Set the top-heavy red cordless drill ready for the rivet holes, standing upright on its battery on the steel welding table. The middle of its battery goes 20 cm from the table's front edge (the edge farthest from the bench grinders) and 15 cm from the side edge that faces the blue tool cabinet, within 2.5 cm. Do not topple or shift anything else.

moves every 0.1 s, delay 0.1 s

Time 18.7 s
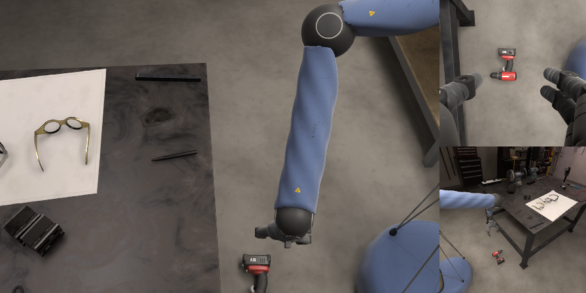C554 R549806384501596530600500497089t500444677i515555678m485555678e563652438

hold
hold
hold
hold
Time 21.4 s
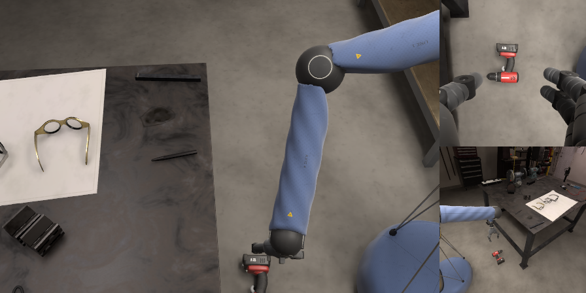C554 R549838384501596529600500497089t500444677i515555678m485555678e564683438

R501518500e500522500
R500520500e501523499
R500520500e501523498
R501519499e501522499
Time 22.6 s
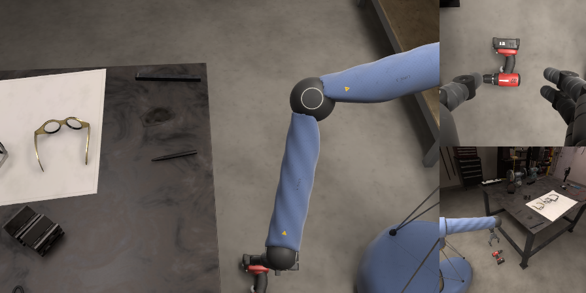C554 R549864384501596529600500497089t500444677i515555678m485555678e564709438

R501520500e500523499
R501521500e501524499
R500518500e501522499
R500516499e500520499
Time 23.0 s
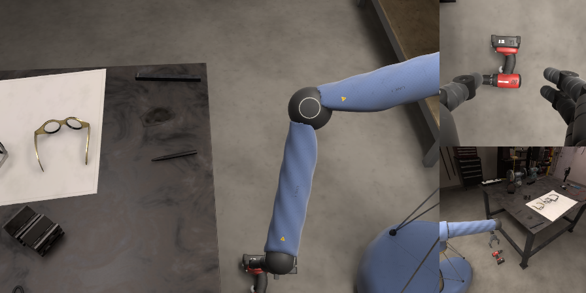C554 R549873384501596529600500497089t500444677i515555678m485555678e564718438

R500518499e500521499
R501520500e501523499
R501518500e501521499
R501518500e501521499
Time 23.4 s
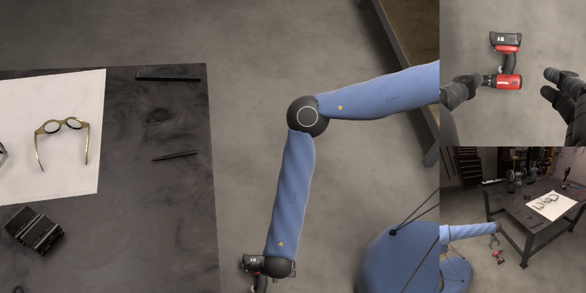C554 R549882384501596529600500497089t500444677i515555678m485555678e564727438

R500518500e501521499
R500517500e500520499
R500519500e500522499
R501521499e501524499
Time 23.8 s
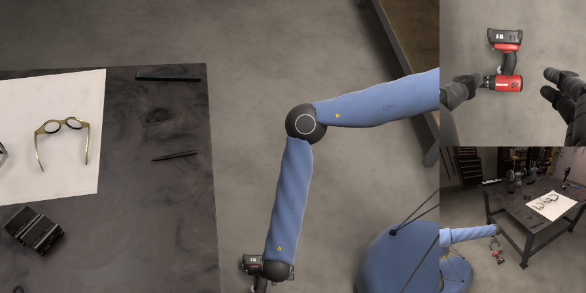C554 R549889384501596529600500497089t500444677i515555678m485555678e563735438

R501519500e501523499
R500517500e500520499
R500519500e500522499
R500519499e500523500
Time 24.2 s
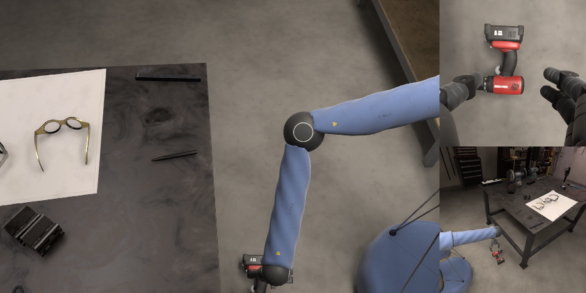C554 R549898384501596529600500497089t500444677i515555678m485555678e563744438

R500516500e500521501
R500512500e499517501
R501510500e500513500
R501507500e501510499
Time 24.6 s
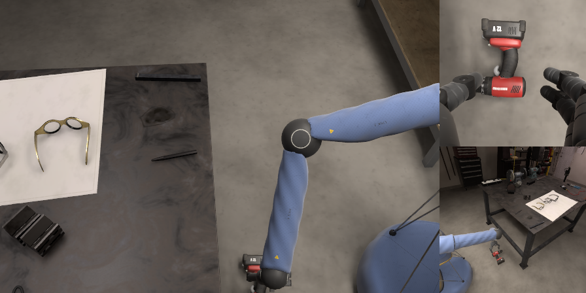C554 R549905383501596529600500497089t500444677i515555678m485555678e563751438

R501503500
hold
hold
hold
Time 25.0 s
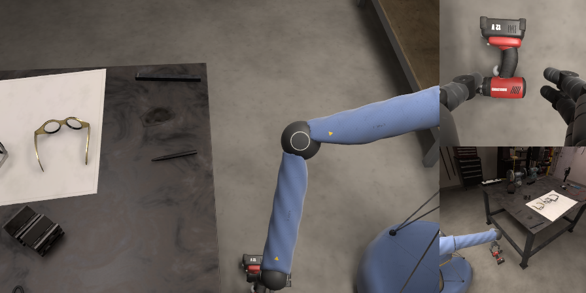C554 R549907384501596529600500497089t500444677i515555678m485555678e563752438

R499506502t500505500i500495500m500495500
R499514504
R499523507500499500500t500505500i500495500m500495500e509527506
R498528508t500501500i500499500m500499500e512532509
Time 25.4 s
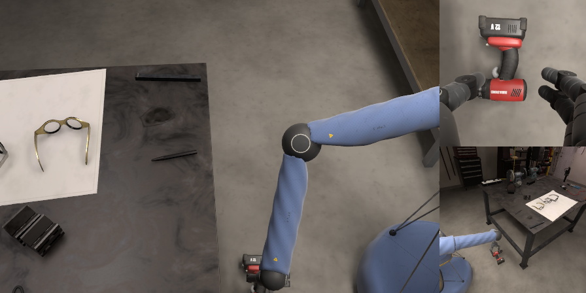C554 R549912385501596529600500497080t500448677i515551678m485551678e565757439

R499533511499499500500t500507500i500495500m500494500
R498534510t500502500i500497500m500497500
R498535510499499501500t500507499i500494499m500494499
R499535510t500499500i500499500m500501500
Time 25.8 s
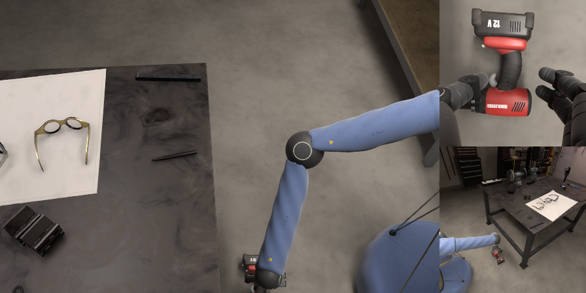C554 R547930390501596528600499499070t500454676i515546678m485546678e570769439

R499533510i500501500m500501500e516530502
R500529509e516530502
R501523509
R500517506
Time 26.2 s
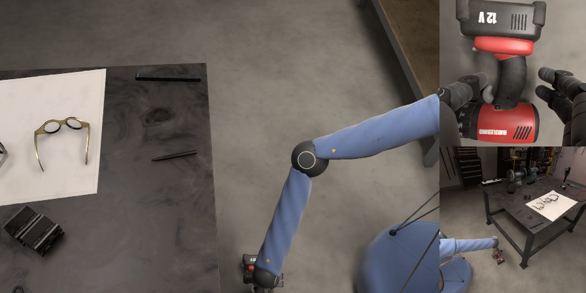C554 R547941394501596528600499499073t500451677i515547678m485547678e575780439

R500515505
R501514504
R500512504
R500510503
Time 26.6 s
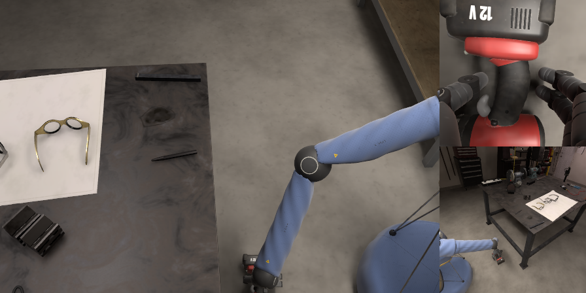C554 R547947395501596528600500499074t500451677i515547678m485547678e578784438

R501505502
hold
hold
R500499500
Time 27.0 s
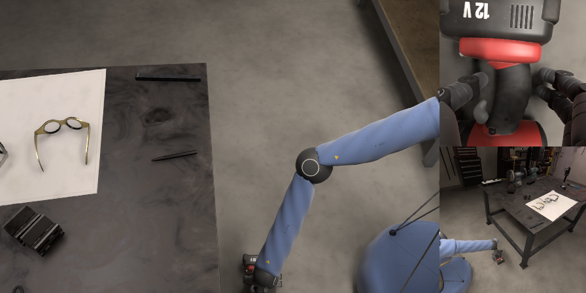C554 R547949396500596528600500499074t500451677i515547678m485547678e579785438

Rt500504500i500496500m500496500
Rt500505500i500495500m500495500
Rt500505500i500495500m500495500
Rt500505500i500495500m500495500
Rt500505500i500495500m500495500
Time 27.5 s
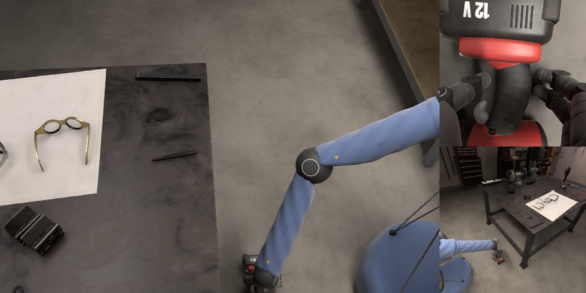C554 R547949396500596528600500499061t500458677i515541678m485541678e579785438

Rt500505500i500495500m500495500
Rt500505500i500495500m500495500
Rt500505500i500495500m500495500
Rt500505500i500495500m500495500
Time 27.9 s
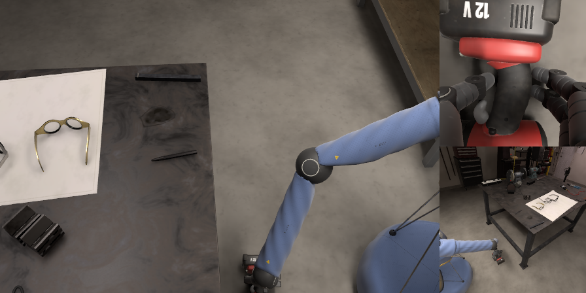C554 R547949396500596528600500499051t500463677i515536678m485536678e579785438

Rt500505500i500495500m500495500
Rt500505500i500495500m500495500
Rt500505500i500495500m500495500
Rt500505500i500495500m500495500
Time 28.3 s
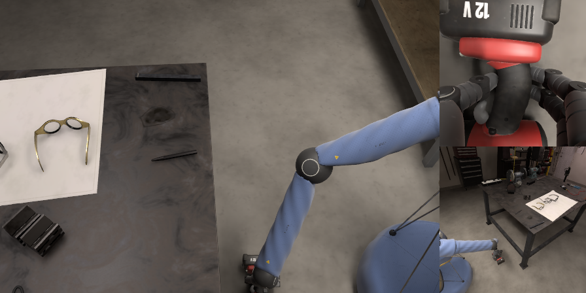C554 R547949396500596528600500499038t500469677i515530678m485530678e579785438

Rt500505500i500495500m500495500
Rt500505500i500500499m500495500
Rt500501500i500499500m500499500
Rt500511496i500491497m500493497
Rt500521492i500482495m500485495
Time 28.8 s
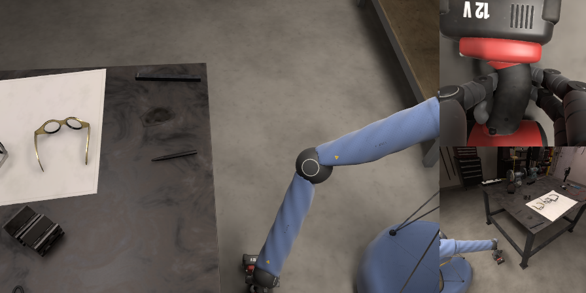C554 R547949396500596528600500499032t500473677i515529678m485526678e579785438

Rt500528487i500477492m500479492
Rt500527488
R500497499i500477493
R500492499m500482494
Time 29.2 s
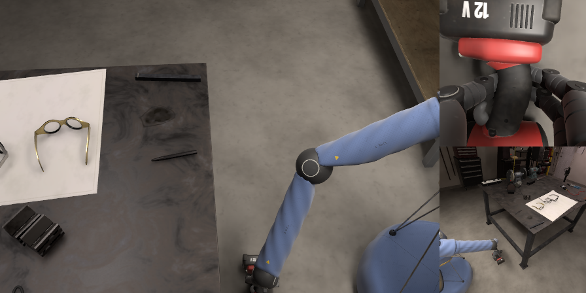C554 R547950396500596528600500498028t500475676i515527677m485524677e579785437

R500487499
R500481500
R500477500500499500500
R500475500t500520492i500478492m500488496
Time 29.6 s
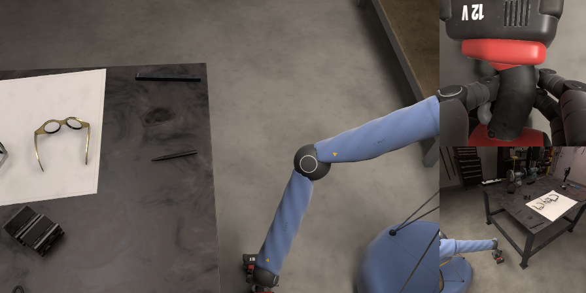C554 R548943396500596528600500499009t500486672i515519676m485515675e577781441

R499473499t500516494i500480492m500487496
R500471499t500516494i500484494m500486496
R500475499t500516493i500488496m500485495
R500480499t500517493i500492498m500484494
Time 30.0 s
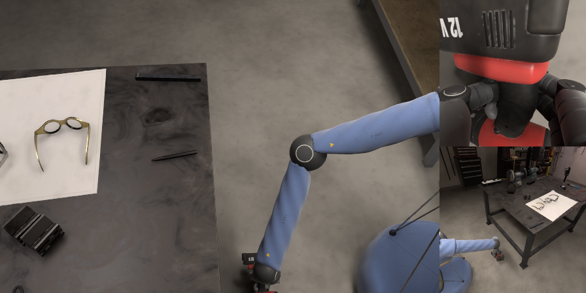C554 R547934396500596528600500499000t500490672i515507672m485513675e573775445

R501486499t500516493i500495500m500484494
R500490500t500516493m500483494
Rt500517492i500495499
Ri500493498m500483494
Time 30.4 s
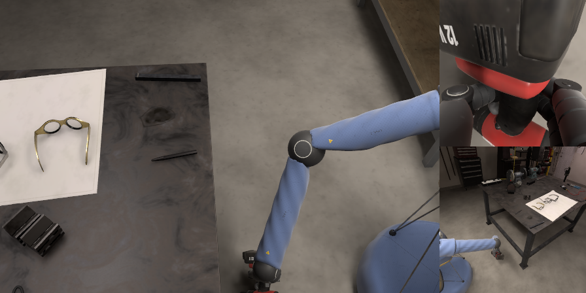C554 R548932396500596528600500499000t500491673i515507674m485511675e572773446

R500495499
R500494499
R500489499t500518491m500482493
R501484499
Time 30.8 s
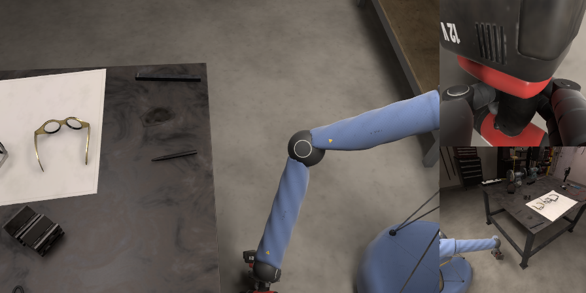C554 R548930396500596528600500500000t500492673i515506674m485510675e572773447

R501478499
R501474499499501500500i500493498m500482493
R501472499497501501500m500480492e492484514
R501473499496501502500e493483519
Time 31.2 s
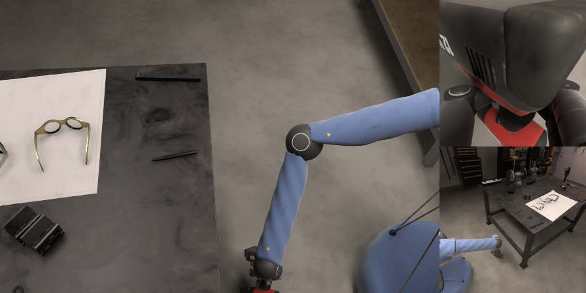C554 R548922396500596528600500499000t500493673i515505674m485511676e569767451

R502473500495501502500e495485523
R501472500494501502500t500518491i500493497m500479490e496486526
R501471499494501502500e497485527
R502471498493502502500e498486529
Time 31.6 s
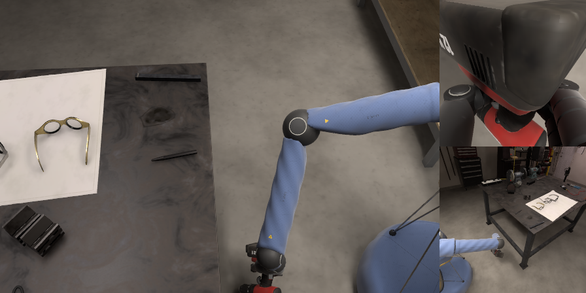C554 R549911395498598520600503497000t500493673i515505674m485511676e567760461

R502467499492502503500e499483534
R502463499490502504500e500479540
R503457498488503504500e503477547
R502452497486504505500e508478554
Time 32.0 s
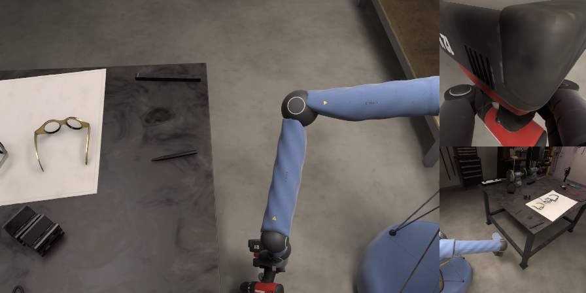C554 R549898395493599509599507493000t500493673i515505674m485511676e567751477

R503450497484504506500e513479559
R503449497483504506500i500493498m500478490e517480560
R504450497482504506500e522484561
R502451496482504507500e526489558
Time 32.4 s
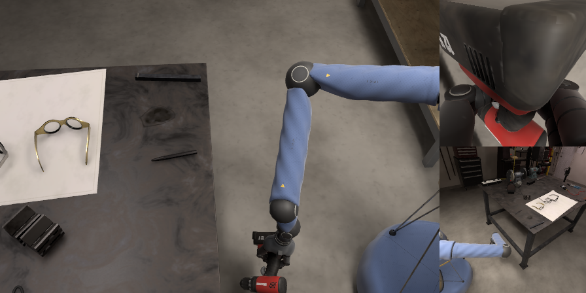C554 R550876393484597484598514483000t500493673i515505675m485511676e573743501

R503453496482504507500e529492556
R503456495482505507500t500518491m500477489e530494551
R503457495481505507500e533497548
R503457494481504507500e535500546
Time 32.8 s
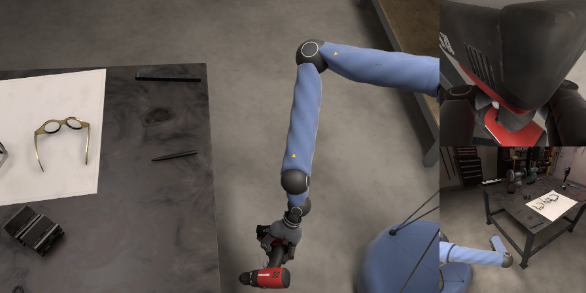C554 R551861390474590465595517474000t500493673i515505675m485511676e584739522

R503457494482504507500e536503545
R502457494482504507500e536505540
R503459494482504507500e536507536
R503459493482504508500e534508530
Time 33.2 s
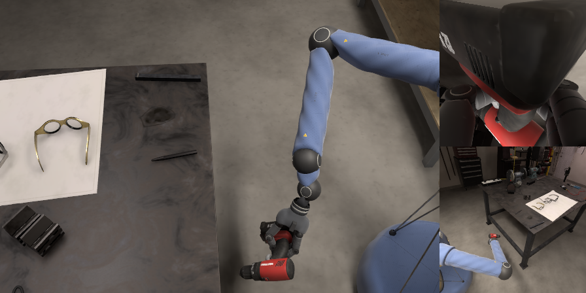C554 R552844387464577447591518463000t500493674i515505675m485511676e597740538

R503459492482504508500e532509527
R502458491482504508500e530511523
R502458491482504508500e529514519
R502458491482504508500e525513515
